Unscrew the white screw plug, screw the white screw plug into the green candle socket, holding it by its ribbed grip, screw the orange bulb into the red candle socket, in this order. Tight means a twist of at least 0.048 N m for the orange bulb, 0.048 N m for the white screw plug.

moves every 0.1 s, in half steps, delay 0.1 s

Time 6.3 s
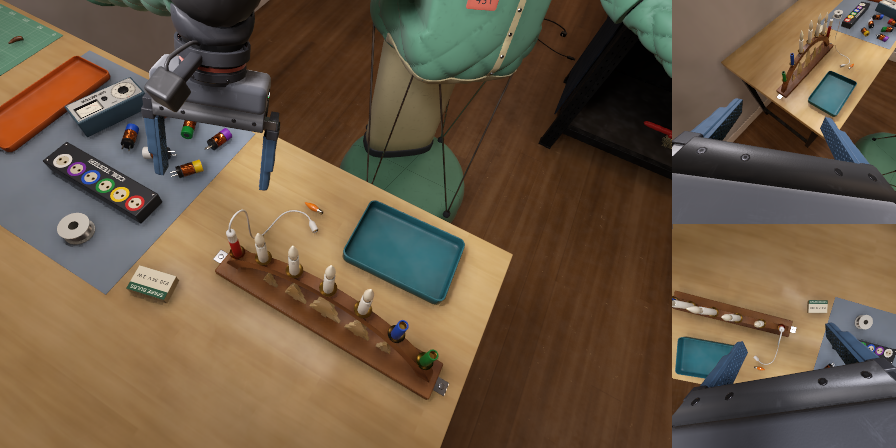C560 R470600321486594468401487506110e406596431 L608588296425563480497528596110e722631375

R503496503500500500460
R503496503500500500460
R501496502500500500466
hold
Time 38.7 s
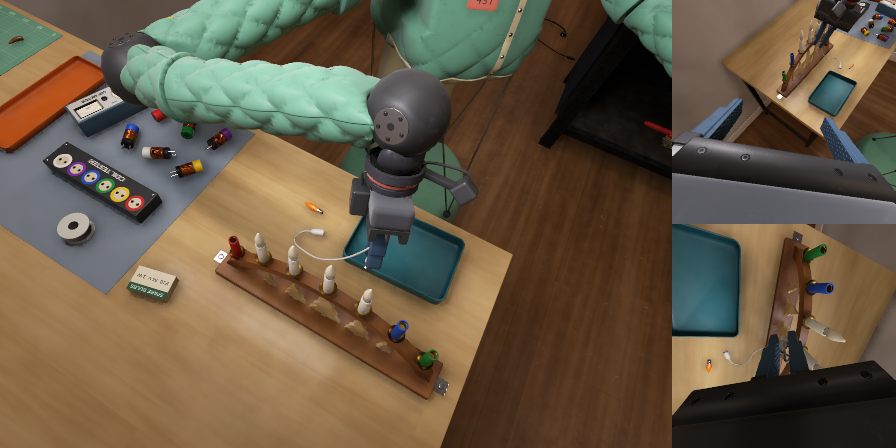C560 R524626306496594467497467406013e429618389 L608588295425563480497528596110e722630375

R587496448524474488500e573490423
R566498442525474484500e568488434
R547500434526476482500e566502442
R525506426526478480500
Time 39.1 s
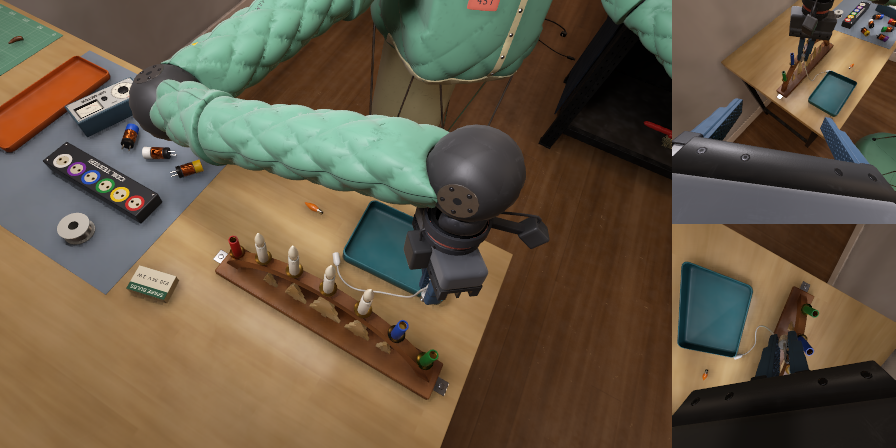C560 R542626293508599485514484402013e443617372 L608589295425563480497528596110e722630375

R510512428524480480500 L501496502
R501520451519484485500
R500526477511488489500
R500516494
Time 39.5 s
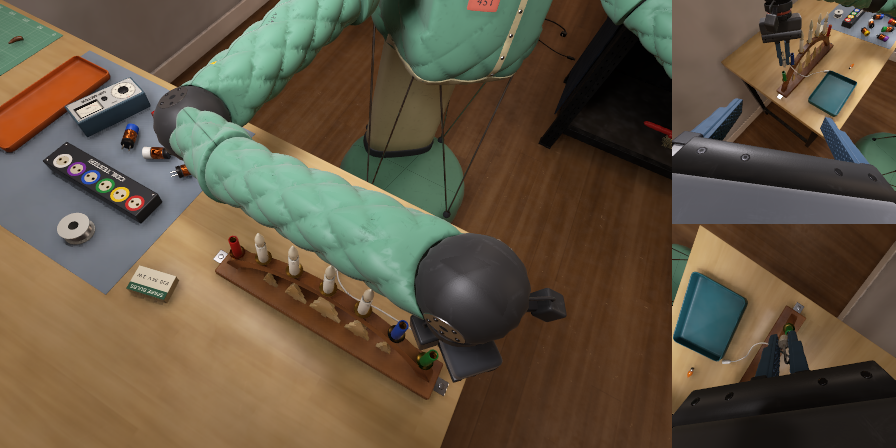C560 R545629279522597505527499404013e453619364 L608589295425563480497528596110e722630375

R500504500
hold
hold
hold
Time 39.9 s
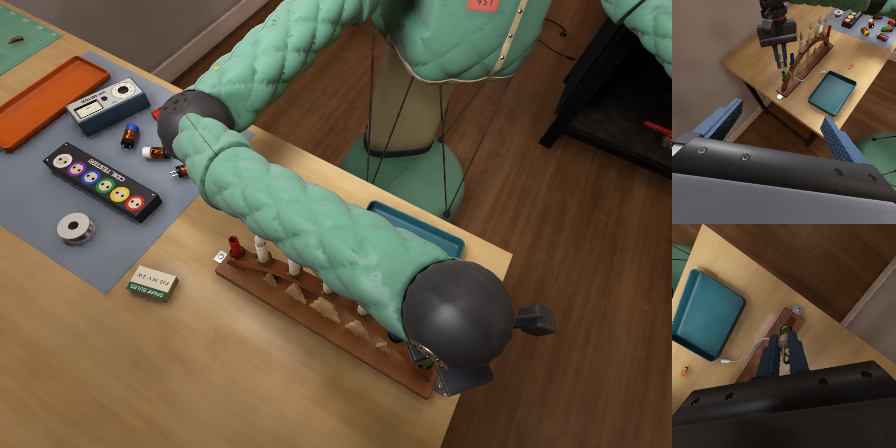C560 R544632278525597507530500404013e453621364 L608588296425562480497528596110e722630375

R501496502
hold
hold
hold
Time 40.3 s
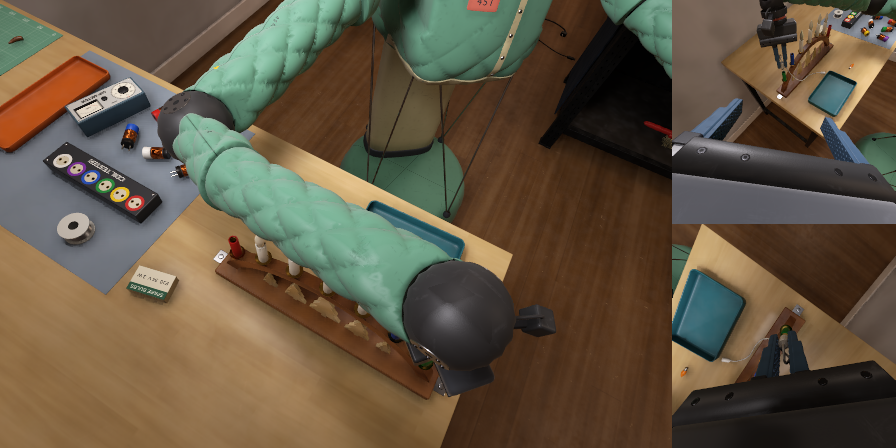C560 R544632278525597507529500404013e453621364 L608588295425563480497528596110e722630375

hold
hold
hold
hold
